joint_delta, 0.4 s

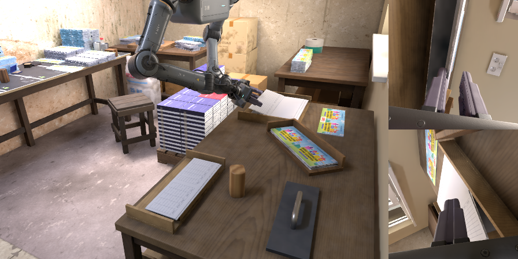R joints 3 44 -65 112 6 -16 -64, 339 -23 112, 53 68 -50, -31 -39 -87, 0. L joints -40 18 -41 95 57 19 -70, 238 199 71, 96 15 -22, 22 4 97, 22. Torso joints 547. Base. Camera 904 -1261 619, -55 72 -43, 80 60 -3

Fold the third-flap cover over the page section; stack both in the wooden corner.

R661468502363276655553500 L498501499504505509499478 B500500500
